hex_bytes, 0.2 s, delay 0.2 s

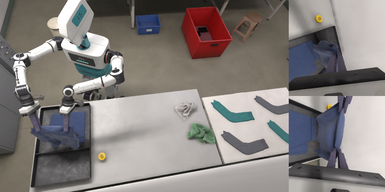R -599 1108 306, 20 71 -68, 0 -69 -72, 8. L -428 1108 309, -15 70 -70, 0 -70 -71, 7. Base. Camera 1429, 6 89 45, 100 -7 0

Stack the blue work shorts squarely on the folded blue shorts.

7DE7EA8C87948437AFF5E81A7C489F77C83E7DEF5A800800800
